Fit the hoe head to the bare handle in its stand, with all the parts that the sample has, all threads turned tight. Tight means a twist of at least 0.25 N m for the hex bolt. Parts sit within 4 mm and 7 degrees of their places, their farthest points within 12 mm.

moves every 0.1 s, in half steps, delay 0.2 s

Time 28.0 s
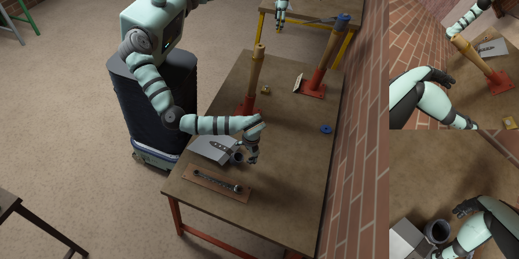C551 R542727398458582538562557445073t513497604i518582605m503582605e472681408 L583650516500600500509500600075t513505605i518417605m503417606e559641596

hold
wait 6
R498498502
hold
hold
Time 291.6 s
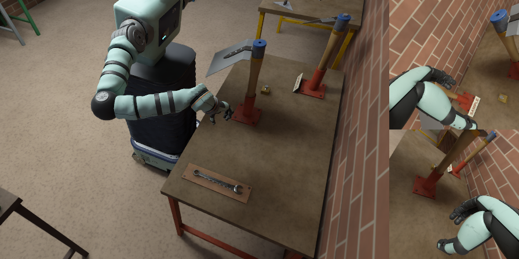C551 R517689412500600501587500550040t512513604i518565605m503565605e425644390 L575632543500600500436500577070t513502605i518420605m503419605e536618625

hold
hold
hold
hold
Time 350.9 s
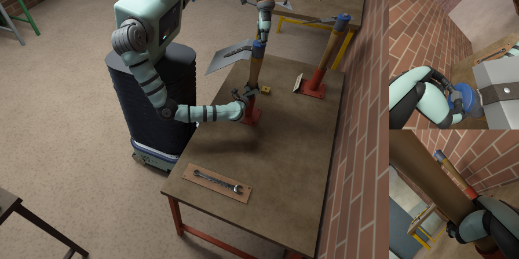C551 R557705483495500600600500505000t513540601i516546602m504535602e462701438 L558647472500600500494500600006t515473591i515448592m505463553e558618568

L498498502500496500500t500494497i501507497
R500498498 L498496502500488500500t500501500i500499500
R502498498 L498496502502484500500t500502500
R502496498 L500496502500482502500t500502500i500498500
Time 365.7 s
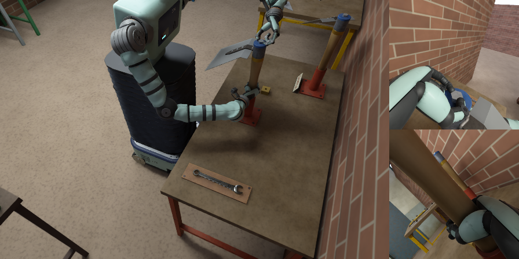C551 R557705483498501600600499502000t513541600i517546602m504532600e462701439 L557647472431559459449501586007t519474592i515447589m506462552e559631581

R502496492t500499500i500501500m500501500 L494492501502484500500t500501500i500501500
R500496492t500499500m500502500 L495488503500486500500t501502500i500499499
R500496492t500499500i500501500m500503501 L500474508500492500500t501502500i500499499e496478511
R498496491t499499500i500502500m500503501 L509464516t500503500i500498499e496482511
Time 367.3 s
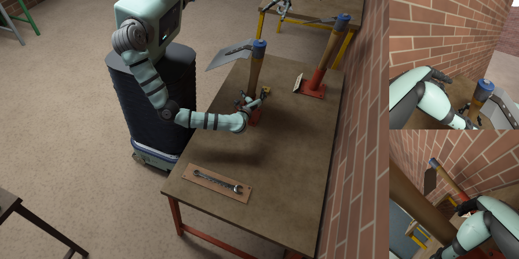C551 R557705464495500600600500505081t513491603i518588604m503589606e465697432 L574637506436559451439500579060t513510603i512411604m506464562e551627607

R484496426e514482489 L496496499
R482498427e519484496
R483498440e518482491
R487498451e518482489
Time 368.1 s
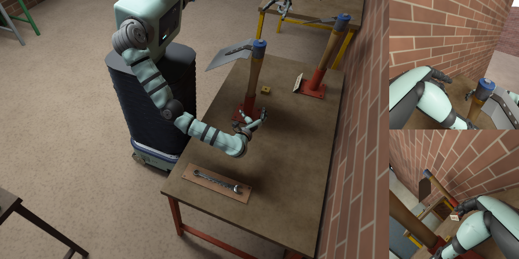C551 R553705436495500600600500505081t512489603i518589604m504590605e470689425 L575636507436559451439500579061t513511603i513411603m506464562e550628608

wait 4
L496496501
L494496501
hold
hold
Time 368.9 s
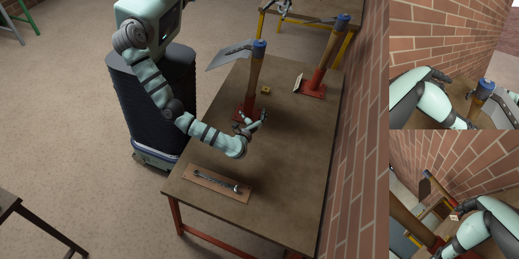C551 R553705436495500600600500505081t512489603i518589604m504590605e470689425 L574636507436559451439500579061t513511603i513411603m506464562e550628608

hold
hold
hold
hold
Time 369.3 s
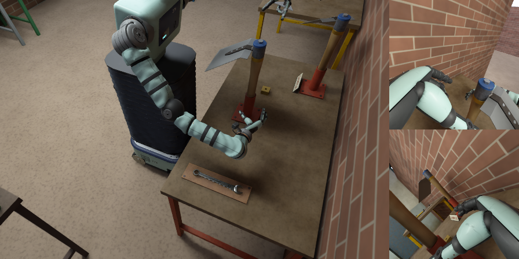C551 R553705436495500600600500505081t512489603i518589604m504590605e470689425 L574636507436559451439500579061t513511603i513411603m506464562e550628608

hold
hold
hold
hold
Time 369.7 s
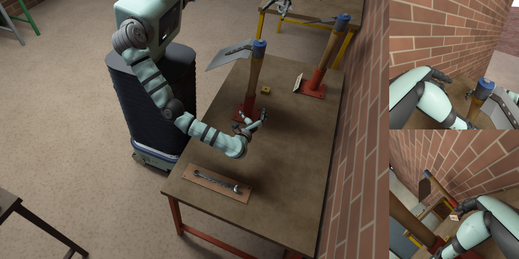C551 R553705436495500600600500505081t512489603i518589604m504590605e470689425 L574636507436559451439500579061t513511603i513411603m506464562e550628608

hold
hold
hold
hold
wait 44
done
